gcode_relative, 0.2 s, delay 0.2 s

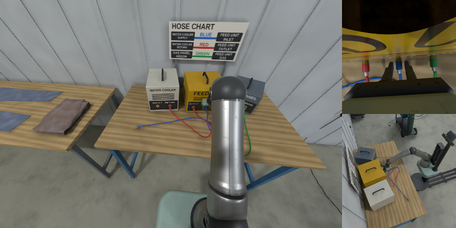R 703 -49 908, 42 5 -91, 12 -99 0, 30. Camera 13 158 1515, 70 7 -71, 10 -99 0

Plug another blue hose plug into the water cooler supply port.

G91 G1 X-1.5 Y-0.1 Z3.0 A0.0 B0.0 C0.0 S29.6
